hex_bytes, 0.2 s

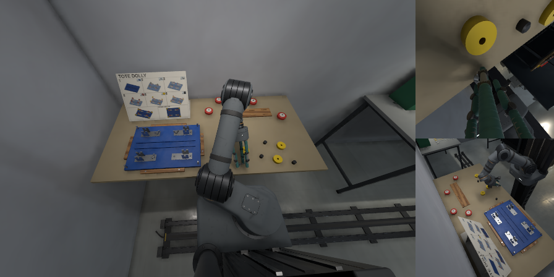R 188 696 310, 18 72 -67, 97 -1 25, 43. Base. Camera 734, 0 83 56, 100 0 0

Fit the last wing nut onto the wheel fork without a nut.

7F57E97F57EF6E7972AD6800800800
